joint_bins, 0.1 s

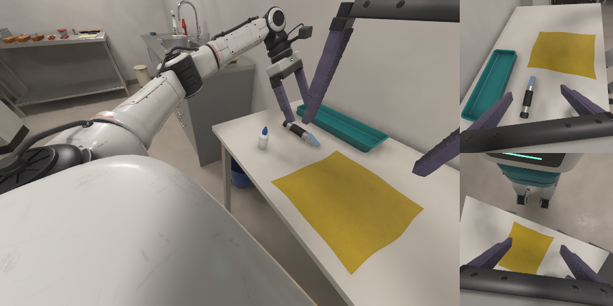R joints 138 -3 -99 70 -41 97 -109, 366 69 259, 0 0 -100, 0 100 0, 128. L joints 94 41 -74 51 111 -91 -69, 620 261 129, 14 -54 -83, -99 -14 -7, 128. Torso joints 274. Base. Camera 125 61 387, 48 53 -70, 75 -67 0

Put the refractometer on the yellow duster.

128 127 128 126 128 130 127 255 138 118 113 123 125 127 123 255 126 128 128 128
